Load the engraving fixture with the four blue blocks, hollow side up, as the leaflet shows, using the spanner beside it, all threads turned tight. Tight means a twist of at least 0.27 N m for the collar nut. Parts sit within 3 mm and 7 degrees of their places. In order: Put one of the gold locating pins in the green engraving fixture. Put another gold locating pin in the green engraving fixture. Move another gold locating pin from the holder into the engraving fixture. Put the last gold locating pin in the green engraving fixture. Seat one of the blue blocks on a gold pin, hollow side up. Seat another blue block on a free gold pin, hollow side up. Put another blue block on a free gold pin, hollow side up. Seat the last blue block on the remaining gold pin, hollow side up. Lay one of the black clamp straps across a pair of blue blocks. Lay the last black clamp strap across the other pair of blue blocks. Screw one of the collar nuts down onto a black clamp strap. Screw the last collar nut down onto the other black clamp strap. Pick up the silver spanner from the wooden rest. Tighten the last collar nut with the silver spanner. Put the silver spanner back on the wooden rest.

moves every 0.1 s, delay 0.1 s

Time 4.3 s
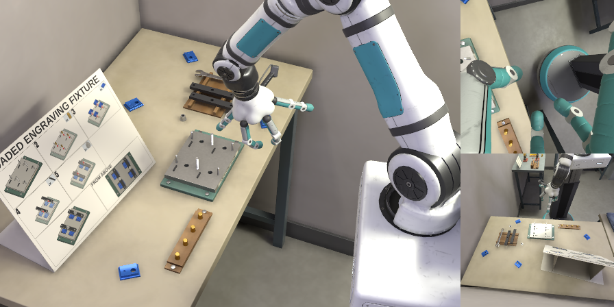C545 R525790559531595510497512401051t500459647i613463629m517524647r483524647l387463629e552652506

R456525475498511513500t500511500
R458523476498511512500t500506500m500499500r500499500
R461521477498511511500t500507497i499500501m495493497r505494497l501500501
R466518479498510510500t500501500i500500499m499500500r501500500l500500499
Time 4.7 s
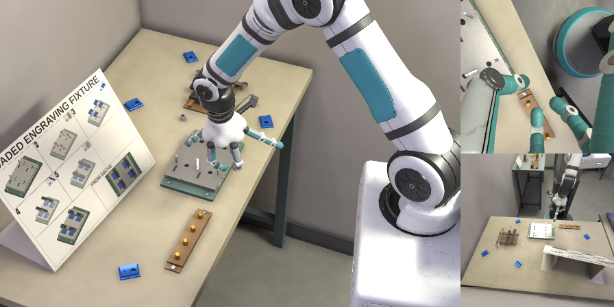C545 R505801549515599504479507402036t500471647i613463629m515520647r485520647l387463629e544658506

R472515483498509508500t500503500
R478512486499507506500t500504499i499500500m498497499r502497499l501500500
R483509489499505505500t500499500i502499498m501501500r499501500l498499498
R489505492499504504500t500501501
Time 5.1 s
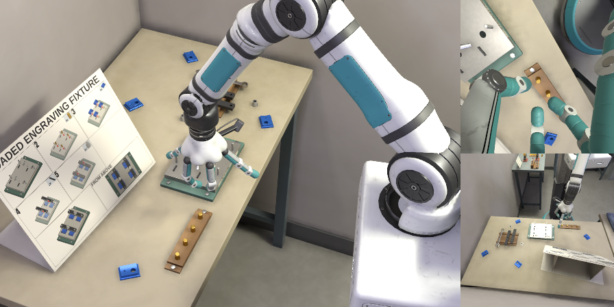C545 R492808541504600501466502406031t500475646i609464632m513518646r487518646l391464632e538663505

R495502496
R499501498500501501500i504499496l496499496
R500500499
hold
